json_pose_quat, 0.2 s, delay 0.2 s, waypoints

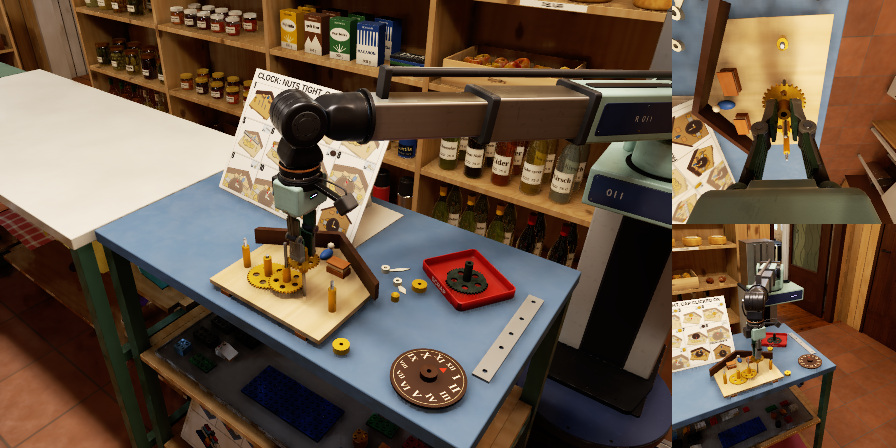R 758 -421 119, 0 0 -100, 100 0 0, 14. Base. Camera 1303 66 621, -67 -52 -53, -61 79 0
{"arm": {"position": [0.758, -0.421, 0.119], "rotation": [0.000, 0.708, 0.706, 0.001], "gripper": 0.014}, "base": [0.000, 0.000, 0.000]}

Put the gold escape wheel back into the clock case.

{"arm": {"position": [0.759, -0.421, 0.108], "rotation": [0.002, 0.711, 0.703, 0.001], "gripper": 0.005}, "base": [0.000, 0.001, 0.000]}
